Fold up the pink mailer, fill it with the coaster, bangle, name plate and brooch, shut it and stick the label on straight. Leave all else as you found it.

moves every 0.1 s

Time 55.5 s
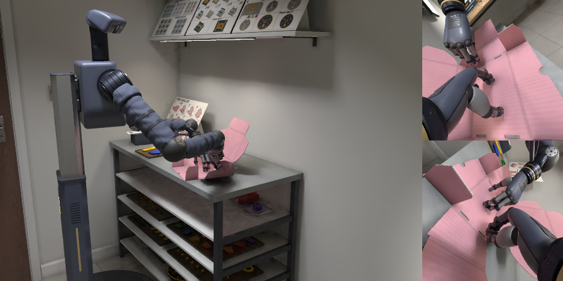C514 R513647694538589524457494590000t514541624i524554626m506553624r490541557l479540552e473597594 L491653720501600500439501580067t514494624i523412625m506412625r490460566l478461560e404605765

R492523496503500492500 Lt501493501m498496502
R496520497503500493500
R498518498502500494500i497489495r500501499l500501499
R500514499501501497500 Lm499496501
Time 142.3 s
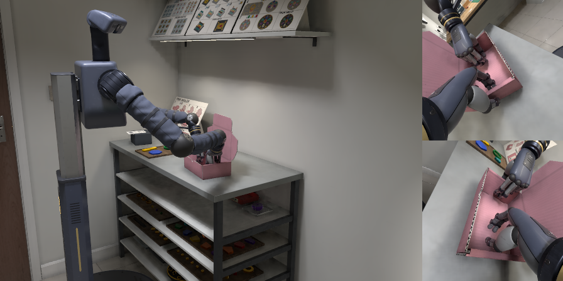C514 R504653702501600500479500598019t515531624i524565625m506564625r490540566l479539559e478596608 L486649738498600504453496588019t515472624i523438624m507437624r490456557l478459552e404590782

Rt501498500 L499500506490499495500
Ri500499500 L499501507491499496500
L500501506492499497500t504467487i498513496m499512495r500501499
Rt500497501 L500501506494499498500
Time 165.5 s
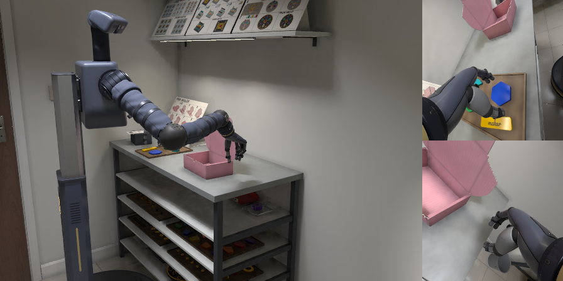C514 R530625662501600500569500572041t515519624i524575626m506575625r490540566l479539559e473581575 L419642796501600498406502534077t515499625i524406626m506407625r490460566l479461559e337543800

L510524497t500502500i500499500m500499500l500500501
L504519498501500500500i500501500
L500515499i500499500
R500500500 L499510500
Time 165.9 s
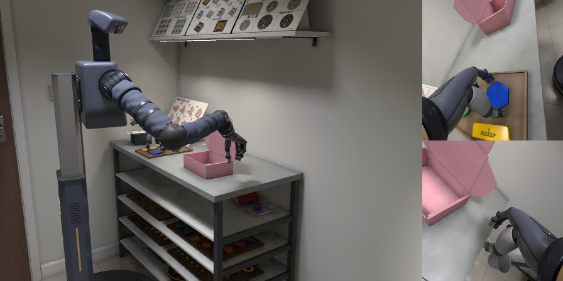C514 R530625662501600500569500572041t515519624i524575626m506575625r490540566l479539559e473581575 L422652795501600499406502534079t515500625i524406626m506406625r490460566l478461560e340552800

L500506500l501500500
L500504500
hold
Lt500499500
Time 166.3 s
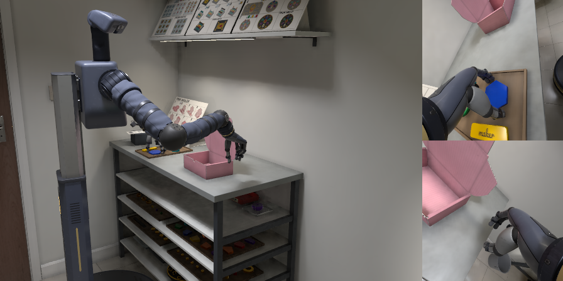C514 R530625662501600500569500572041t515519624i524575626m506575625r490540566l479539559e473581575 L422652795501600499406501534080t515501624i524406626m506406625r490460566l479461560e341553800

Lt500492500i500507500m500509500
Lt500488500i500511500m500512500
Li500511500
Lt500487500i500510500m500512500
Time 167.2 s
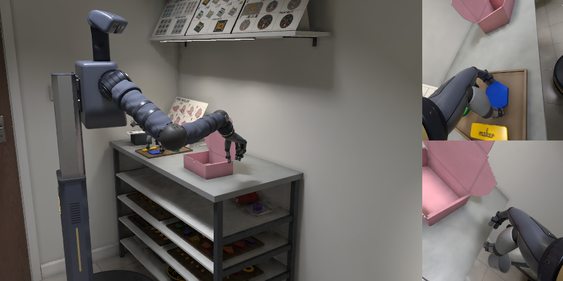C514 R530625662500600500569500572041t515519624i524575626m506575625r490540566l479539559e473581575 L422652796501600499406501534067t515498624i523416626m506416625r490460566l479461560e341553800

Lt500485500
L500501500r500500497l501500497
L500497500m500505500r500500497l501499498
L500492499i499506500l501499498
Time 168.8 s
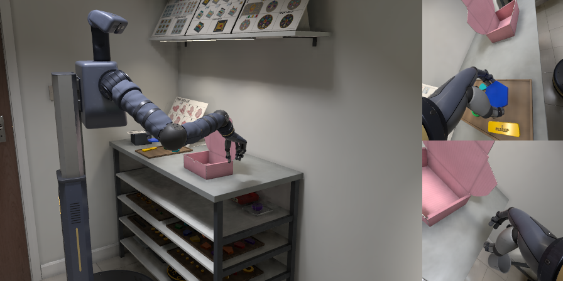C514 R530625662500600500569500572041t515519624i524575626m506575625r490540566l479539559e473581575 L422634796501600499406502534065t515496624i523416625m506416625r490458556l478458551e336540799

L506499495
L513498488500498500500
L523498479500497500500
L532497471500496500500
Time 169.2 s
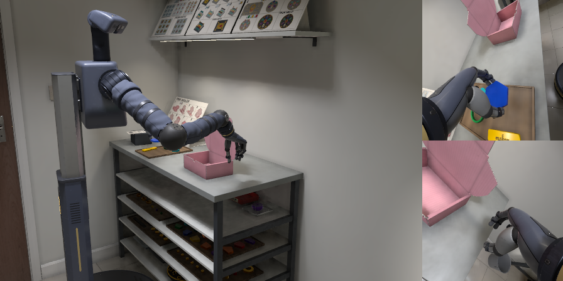C514 R530625662501600500569500572041t515519624i524575626m506575625r490540566l479539559e473581575 L428633790501600499405502532065t515496624i523416625m506416625r490457556l478458551e338544800

L537496466500495500500
L540495465500494500500e523534504
L540495465500494500500e528537502
L541494465501494499500
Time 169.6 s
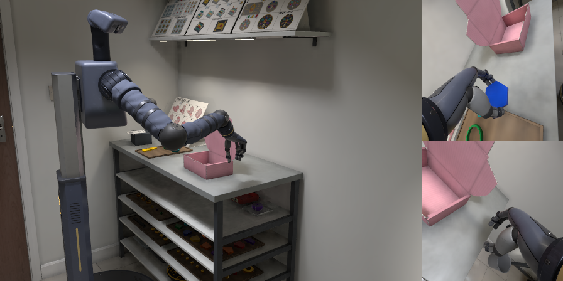C514 R530625662501600500569500572041t515519624i524575626m506575625r490540566l479539559e473581575 L445632775501600499403501524065t515496624i523417625m506416625r490457556l478458551e348559801

L540495465501494500500
L540495465500495500500
L540495464500495499500
L539495464500495499500
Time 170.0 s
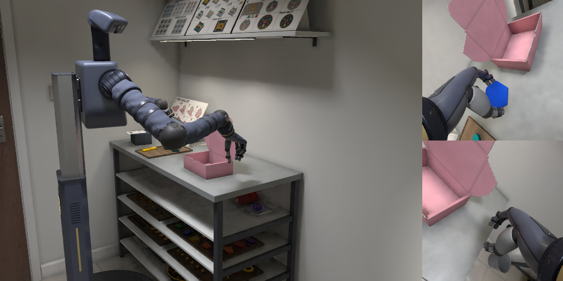C514 R530625662501600500569500572041t515519624i524575626m506575625r490540566l479539559e473581575 L463630760501600499401502516065t515496624i523417625m506416625r490457556l478458551e366578798

L538496464500495500500
L537497462500495500500
L534498459501495500500
L531499457501495500500e546518473
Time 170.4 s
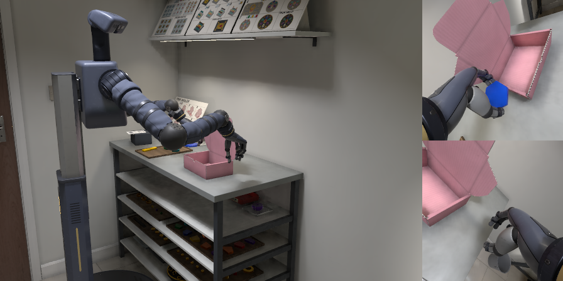C514 R530625662501600500569500572041t515519624i524575626m506575625r490540566l479539559e473581575 L480628743501600499400501508065t515496624i523417625m506416625r490457556l478458551e388590788

L530500456500496499500e543515471
L529501455500496499500e541513467
L528502455500496500500e540511464
L528502456500496500500e537508463
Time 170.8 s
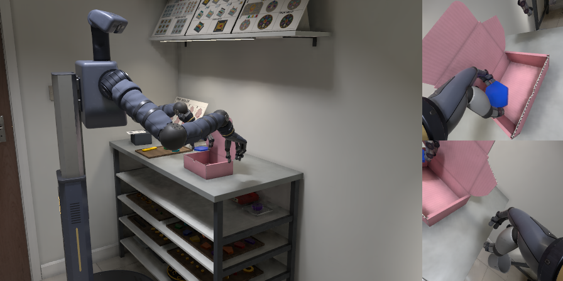C514 R530625662501600500569500572041t515519624i524575626m506575625r490540566l479539559e473581575 L494629723501600499400501502065t515496624i523417625m506416625r490457556l478458551e407596774

L525505459500496499500e531507464
L522509465500496499500e524505468
L514520476t500487500
L507528487
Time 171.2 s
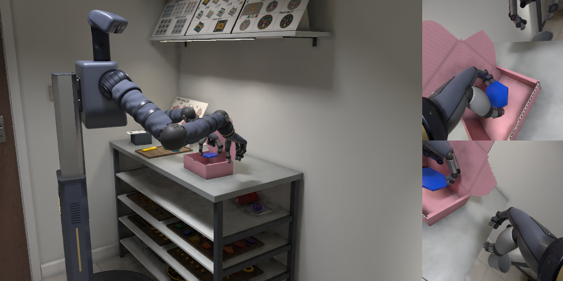C514 R530625662500600500569500572041t515519624i524575626m506575625r490540566l479539559e473581575 L504634708501600500400501497065t515496624i523417625m506416625r490457556l478458551e418598761

L502535495
L500536500
L499531500
L500523500
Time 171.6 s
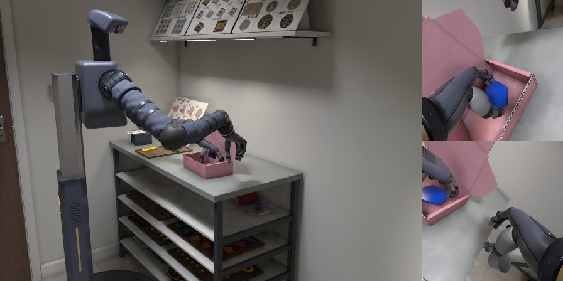C514 R530625662501600500569500572041t515519624i524575626m506575625r490540566l479539559e473581575 L504649707501600499400501497065t515496624i523417625m506416625r490457556l478458551e415603756

L500514500
L499507500
L499503500
hold
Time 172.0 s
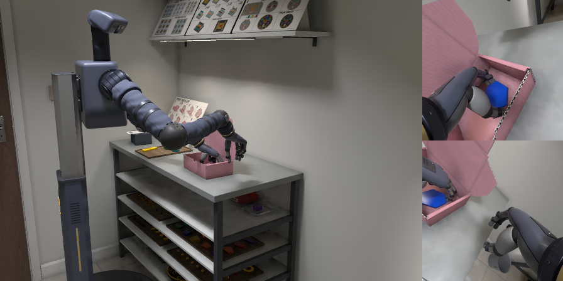C514 R530625662500600500569500572041t515519624i524575626m506575625r490540566l479539559e473581575 L504653707502600499400502497065t515496624i523417625m506416625r490457556l478458551e414604755

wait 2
Lt500490500i500505500m500505500
Lt500497500i500502500m500502500
Lt500501500i500499500m500499500
Lt500502500i500498500m500498500
Lt500503500i500496500m500496500
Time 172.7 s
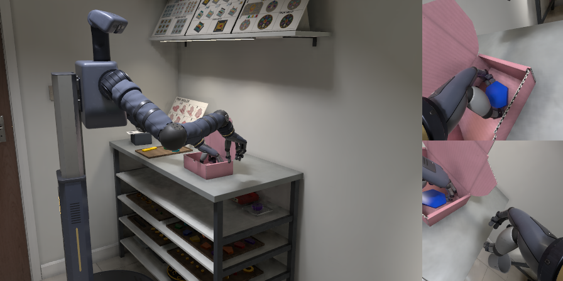C514 R530625662500600500569500572041t515519624i524575626m506575625r490540566l479539559e473581575 L504653707502600499400502497068t515498624i524415625m506415625r490457556l478458551e414604756

Lt500503500i500496500m500496500
hold
Lt500498500i500496500m500496500r500502504l501502503
L500499500r500501504l500501502
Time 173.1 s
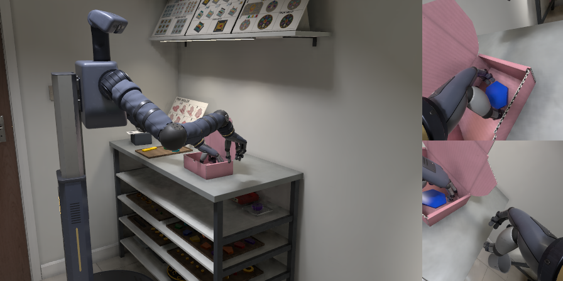C514 R530625662500600500569500572041t515519624i524575626m506575625r490540566l479539559e473581575 L504653707502600499400502497075t515501624i524411625m506411625r490457556l478459552e414604756

L500492500r500502507l501502505
L500484500r500500504
L500472500r500500504e507491507
L500462501i500499500m500499500r500500502l500500502e509488509
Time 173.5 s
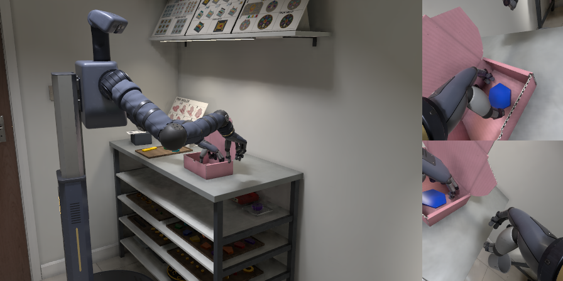C514 R530625662500600500569500572041t515519624i524575626m506575625r490540566l479539559e473581575 L504646707502600499400502497075t515499624i524409625m506409625r490459563l479461557e415602757

L498459504500499500500r500500502e508488510
L494463510l500500502
L487473521500499500500r500500501
L481484531500498500500t500501500i500499500m500499500r500501501
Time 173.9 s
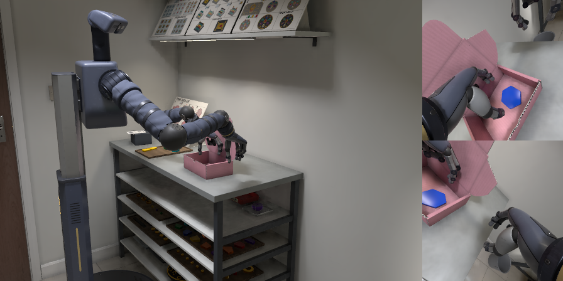C514 R530625662500600500569500572041t515519624i524575626m506575625r490540566l479539559e473581575 L501630712502600499400502495076t515498624i524408625m506408625r490459565l478461559e416598764

L475492539500497501500l501500501
L472496544500497501500r500501501
L472499546500497500500
L472499545500496500500i500499500m500499500e463490532
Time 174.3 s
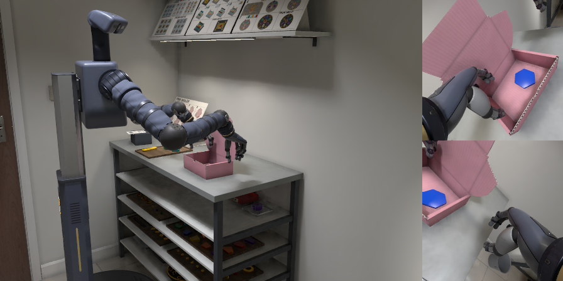C514 R530625662500600500569500572041t515519624i524575626m506575625r490540566l479539559e473581575 L489628731502600500400502491077t515499624i524407625m506407625r490460566l479461560e401597777

L471499545500496501500
L472499546500497501500t500501500
L472501545500497500500
L472501545500497500500m500499500
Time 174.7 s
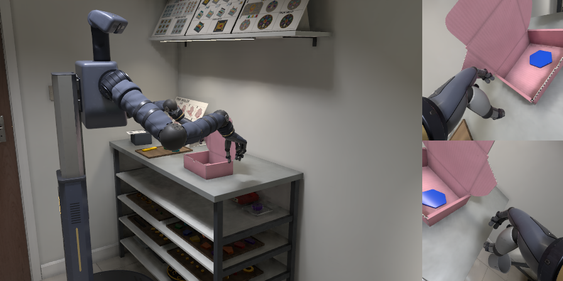C514 R530625662500600500569500572041t515519624i524575626m506575625r490540566l479539559e473581575 L476628751502600500401502485079t515500624i524407625m506406625r490460566l479461560e382591789

L471502545500497501500
L472502546500496501500t500501500i500499500
L472503546500496500500e460469516
L472503545500497500500i500499500m500499500
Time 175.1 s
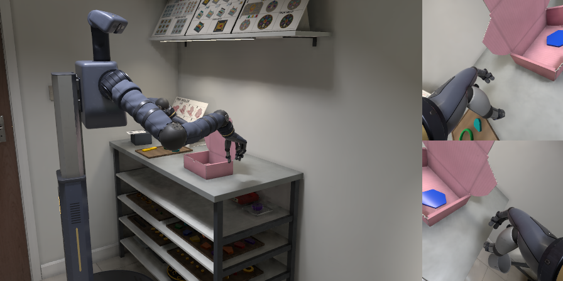C514 R530625662500600500569500572041t515519624i524575626m506575625r490540566l479539559e473581575 L465629768502600500402501480080t515501624i524406625m506406625r490460566l479461560e364579797

L471503545500497500500
L471503545500497500500t500501500i500499500
L472503546500496500500
L472503546500496500500i500499500m500499500
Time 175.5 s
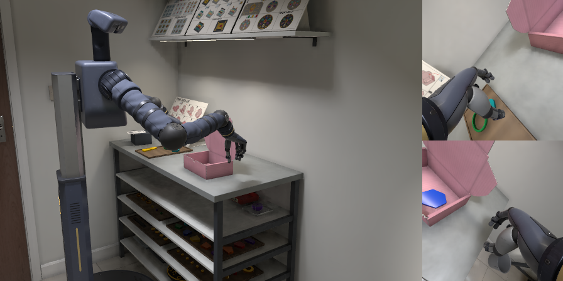C514 R530625662500600500569500572041t515519624i524575626m506575625r490540566l479539559e473581575 L450630791502600500403502475082t515502624i524405625m506405625r490460566l479461560e349564801

L472503545500497500500
L472503545500497500500
L473503543500497501500
L475502540500497501500
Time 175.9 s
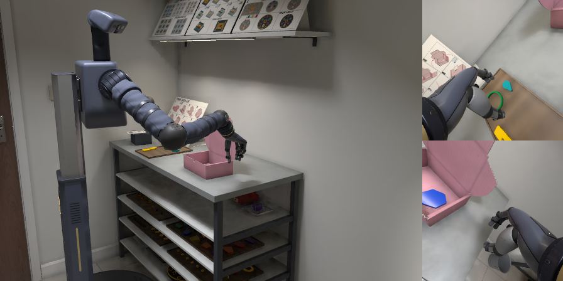C514 R530625662500600500569500572041t515519624i524575626m506575625r490540566l479539559e473581575 L437631811502600500405501470083t515502624i524404625m506404625r490460566l479461560e341550801

L481502530501497500500
L488501520
L494501509
hold
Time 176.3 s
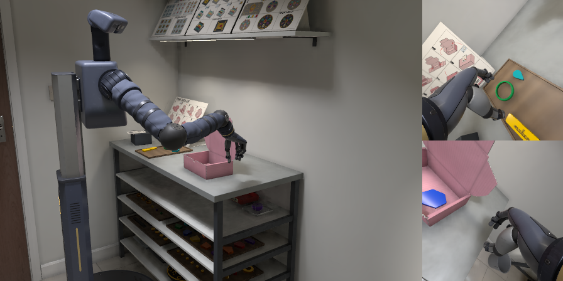C514 R530625662500600500569500572041t515519624i524575626m506575625r490540566l479539559e473581575 L431632820502600501405502468083t515502624i524404625m506404625r490460566l479461560e339545800

L500500500
hold
L501501500
L505508501
L509515503
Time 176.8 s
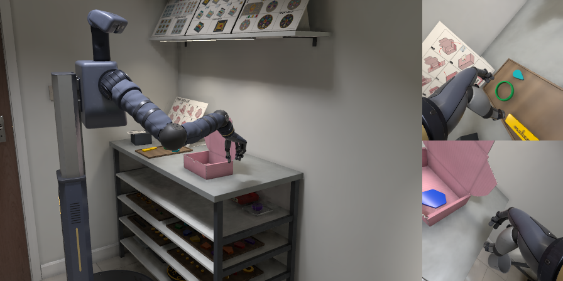C514 R530625662501600500569500572041t515519624i524575626m506575625r490540566l479539559e473581575 L432633820502600501405502468083t515502624i524404625m506404625r490460566l479461560e340547800

L515524505
L518530506
L514530504
L508526503500500500500
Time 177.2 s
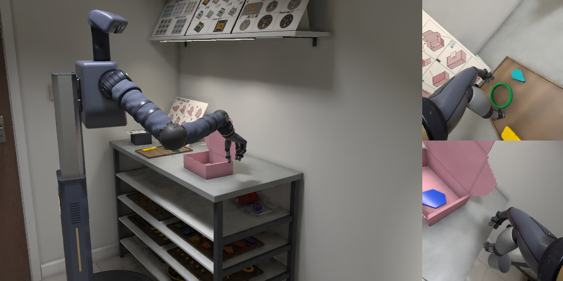C514 R530625662500600500569500572041t515519624i524575626m506575625r490540566l479539559e473581575 L438644822501600500405501468083t515502624i524404625m506404625r490460566l479461560e345561800

L503520501t500501500
L500515500
L499510500
L500507500
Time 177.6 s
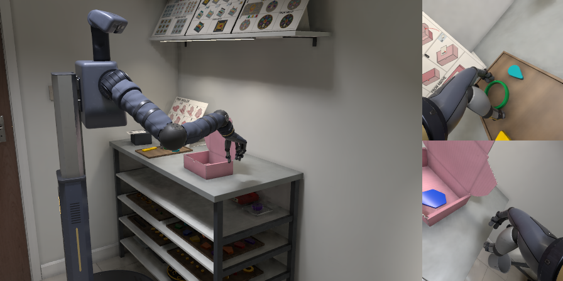C514 R530625662501600500569500572041t515519624i524575626m506575625r490540566l479539559e473581575 L439652823501600500405501468084t515503624i524404625m506404625r490460566l479461560e348566799

hold
hold
Lt501490500i500508500m500509500
Lt501486500i500512500m500512500
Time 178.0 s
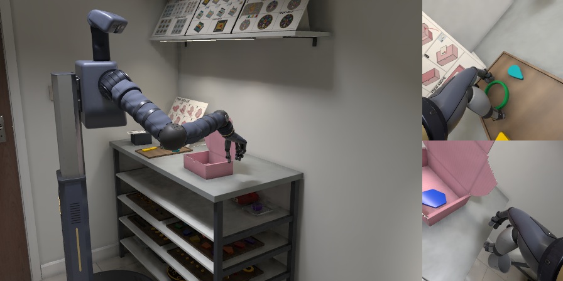C514 R530625662501600500569500572041t515519624i524575626m506575625r490540566l479539559e473581575 L440653823502600500405502468083t514503624i524406626m506405625r490460566l479461560e348567799

Lt501485501i500511500
Lt500496501i500499500m500501500
Lt500492501i499501500m500499500r500500499l500500499
L500504500t501487501i499503500m500501500r500500497l500500497
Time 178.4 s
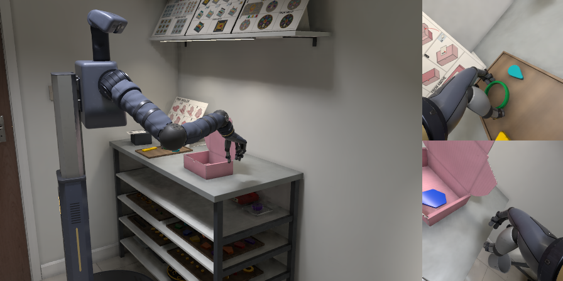C514 R530625662501600500569500572041t515519624i524575626m506575625r490540566l479539559e473581575 L440652823501600500405501468073t515499624i524412626m506412625r490460566l479461559e348567799

Lt501485500i499506500m500504500
Li500505500r500500497l501500497
L500502500i500506500m500505500r500500497l501499498
L500498500t501486500l501499498
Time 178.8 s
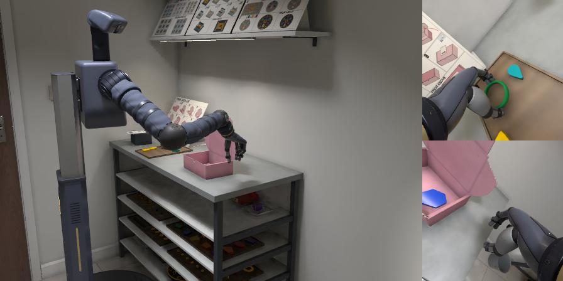C514 R530625662501600500569500572041t515519624i524575626m506575625r490540566l479539559e473581575 L439652823501600500405501468070t515497624i524412625m506412625r490460562l479461556e348567799

L500492500t501486500i499507500m500506500r500500497l500500498
L501487500
L500482500r500499497l500500498
L500477500
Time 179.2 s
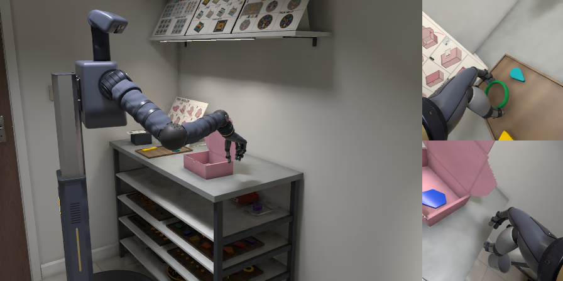C514 R530625662500600500569500572041t515519624i524575626m506575625r490540566l479539559e473581575 L440649823501600500405501468070t515497624i524412625m506412625r490460559l479460554e346563800

L500472500
L500467500r500499498l500499498
L500473500
L500487500
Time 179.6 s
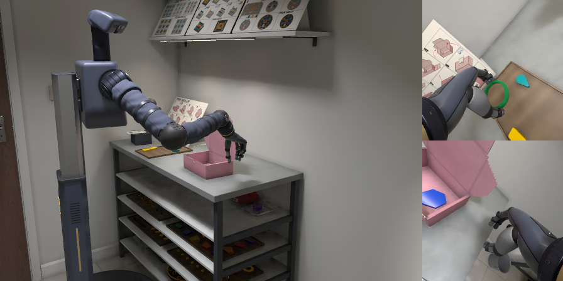C514 R530625662500600500569500572041t515519624i524575626m506575625r490540566l479539559e473581575 L440635823501600500405502468070t515497624i524412625m506412625r490459557l478459551e344556801

Lt500487500r500498499l500499499
hold
hold
hold
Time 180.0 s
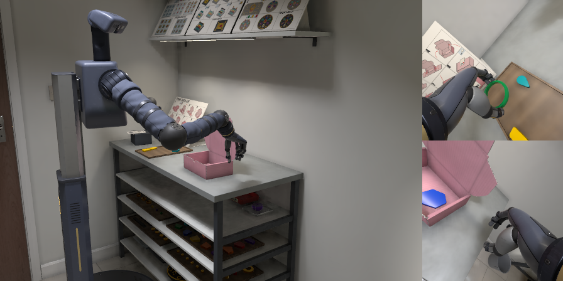C514 R530625662500600500569500572041t515519624i524575626m506575625r490540566l479539559e473581575 L440634823501600500405501468070t515497624i524412625m506412625r490457556l478458550e344556801

L504499492
L509498482500501500500
L515497470500502500500
L520497459500503500500
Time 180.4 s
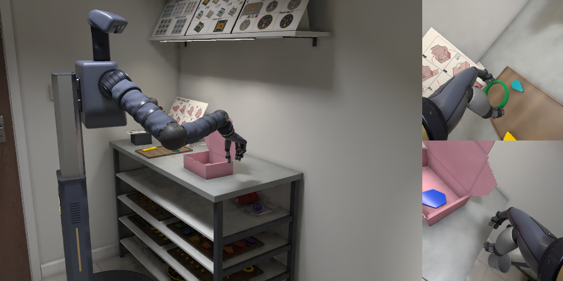C514 R530625662501600500569500572041t515519624i524575626m506575625r490540566l479539559e473581575 L444634815501600500405501469070t514497624i524412625m506412625r490457556l478458550e345558801

L522496453500504500500
L524495450500504500500e517521499
L524495450500504500500e521523498
L524496450500504500500e524527496
